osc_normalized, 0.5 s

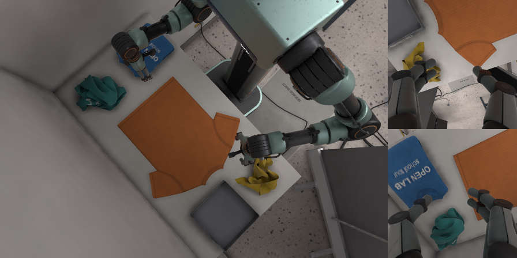R 378 -214 189, -8 8 -99, 27 96 6, 69, tips 0 -49 146, 12 37 147, -12 37 147. L 266 307 200, 7 -3 -100, -34 -94 0, 71, tips 0 49 146, 12 -39 147, -12 -39 147. Base. Camera 443 212 1322, -7 -8 -99, -79 61 0

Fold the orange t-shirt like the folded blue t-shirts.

[-0.200, 0.137, -0.274, 0.083, 0.116, -0.337, 0.37, 0.000, 0.099, 0.001, 0.000, -0.030, 0.001, 0.000, -0.030, 0.001, -0.202, -0.365, -0.309, -0.024, -0.105, -0.433, 0.34, 0.000, -0.098, 0.000, 0.000, 0.039, 0.001, 0.000, 0.039, 0.001, 0.000, 0.000, 0.000]
